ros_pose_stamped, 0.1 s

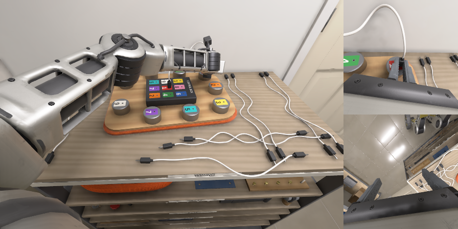R 343 -381 292, 0 0 -100, 0 100 0, 110. L 763 176 90, 83 20 -52, 23 -97 0, 12. Base. Head 26 43. Camera 114 36 422, 65 32 -69, 44 -90 0
right_pose: {position: {x: 0.3428, y: -0.3809, z: 0.2921}, orientation: {x: 0.000, y: -1.000, z: 0.000, w: 0.000}}
right_gripper: {position: 0.1100}
left_pose: {position: {x: 0.7630, y: 0.1763, z: 0.0900}, orientation: {x: -0.867, y: -0.101, z: -0.485, w: 0.058}}
left_gripper: {position: 0.0118}
base: {forward: 0.0000, left: 0.0000, turn_left: 0.000}
head: {pan: 0.454, tilt: 0.759}

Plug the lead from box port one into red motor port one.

right_pose: {position: {x: 0.3426, y: -0.3809, z: 0.2920}, orientation: {x: 0.000, y: -1.000, z: 0.000, w: 0.000}}
left_pose: {position: {x: 0.7628, y: 0.1767, z: 0.0919}, orientation: {x: -0.866, y: -0.100, z: -0.487, w: 0.058}}
left_gripper: {position: 0.0000}
base: {forward: -0.0002, left: 0.0000, turn_left: 0.000}
